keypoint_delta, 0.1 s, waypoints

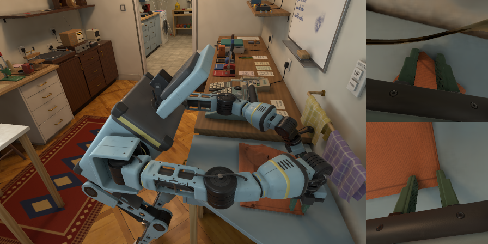R 396 701 477, 0 100 0, 98 0 -20, 30. L 541 699 726, 56 82 -11, -20 0 -98, 27. Base. Camera 1459, -2 55 84, 100 4 0

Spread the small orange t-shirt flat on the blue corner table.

R500504499500500501500501501 L500504500499501500499501500 B499500500
